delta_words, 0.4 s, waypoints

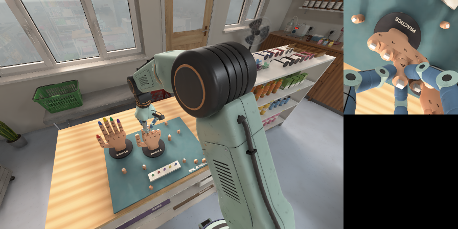R -119 514 457, 0 100 1, -88 1 -48, 14, tips 0 -15 145, 12 7 145, -14 8 145. Base. Camera 712, 0 68 73, 100 0 0

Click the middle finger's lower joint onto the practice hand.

R right 18 up 17 away 11 tipaway 0 open 14t500491501i509505501m492505500 B500500500
